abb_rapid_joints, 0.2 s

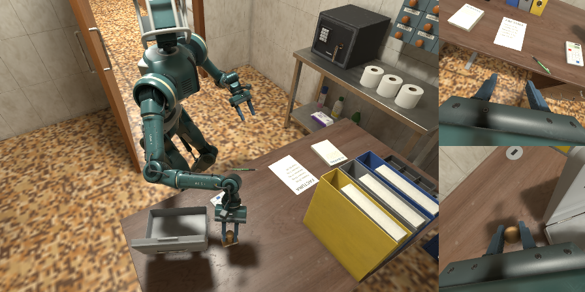R joints 27 54 -15 81 23 -93 -103, 470 -597 860, 10 -54 -84, -98 -18 0, 30. L joints 23 28 -41 135 -152 87 22, 401 53 909, 53 -41 -74, -62 -79 0, 60. Torso joints 376. Camera 578 -1020 1778, -21 67 -71, 96 28 -3
T_ROB_R: MoveAbsJ [27.1,54.3,-15.2,81.3,23.3,-93.3,-102.5], vmax, fine, tool0;
T_ROB_R: g_MoveTo 29.9;
T_ROB_L: MoveAbsJ [23.2,28.2,-41.1,134.9,-152.5,86.7,22.2], vmax, fine, tool0;
T_ROB_L: g_MoveTo 60.4;
Set_torso [375.9];

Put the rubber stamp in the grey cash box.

T_ROB_R: MoveAbsJ [15.6,57.9,-10.7,96.9,26.8,-97.0,-98.5], vmax, fine, tool0;
T_ROB_R: g_MoveTo 0.2;
T_ROB_L: MoveAbsJ [23.1,28.2,-41.1,134.9,-152.6,86.7,22.2], vmax, fine, tool0;
